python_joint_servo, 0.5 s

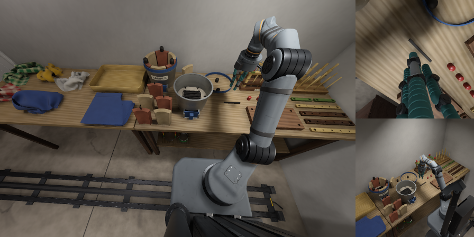R joints 44 -39 30 68 -29 96 -125, 594 -145 168, 3 0 -100, 100 2 3, 25. Torso joints 595. Base. Camera 10 173 675, 54 3 -84, 6 -100 0
arm.servo_j([0.762, -0.675, 0.532, 1.180, -0.505, 1.671, -2.187])
arm.gripper.move(0.025)
torso.move(0.595)
base.move(0.000, 0.000, 0.000)

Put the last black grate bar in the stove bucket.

arm.servo_j([0.846, -0.681, 0.718, 1.264, -0.392, 1.362, -2.142])
